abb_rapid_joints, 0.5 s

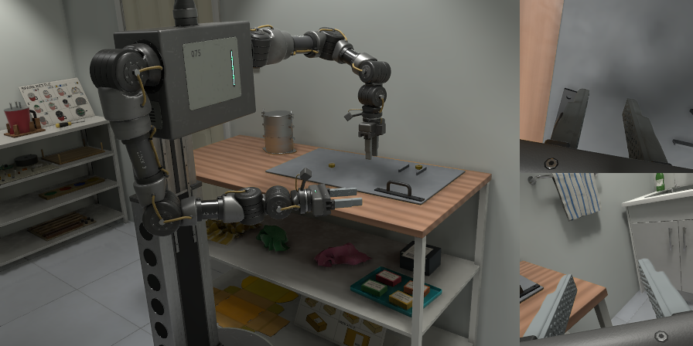R joints -1 -5 -46 91 9 -4 -4, 475 137 932, 80 61 0, 61 -80 0, 64. L joints 72 85 -96 108 -69 -8 109, 332 561 918, -1 0 -100, 5 100 0, 36. Torso joints 830. Base. Camera 1043 -1014 1438, -58 75 -32, 80 59 -7
T_ROB_R: MoveAbsJ [-0.7,-5.0,-46.0,91.3,8.9,-3.6,-4.5], vmax, fine, tool0;
T_ROB_R: g_MoveTo 63.7;
T_ROB_L: MoveAbsJ [72.3,84.8,-95.6,108.0,-68.5,-8.3,108.9], vmax, fine, tool0;
T_ROB_L: g_MoveTo 35.7;
Set_torso [830.0];
Set_base [0.0,0.0,0.0];

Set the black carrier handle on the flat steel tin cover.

T_ROB_R: MoveAbsJ [-0.8,-5.0,-46.1,91.7,8.9,-3.9,-4.6], vmax, fine, tool0;
T_ROB_L: MoveAbsJ [77.0,66.1,-101.2,94.2,-67.5,-6.9,109.2], vmax, fine, tool0;
Set_torso [828.4];
Set_base [0.2,0.0,0.0];
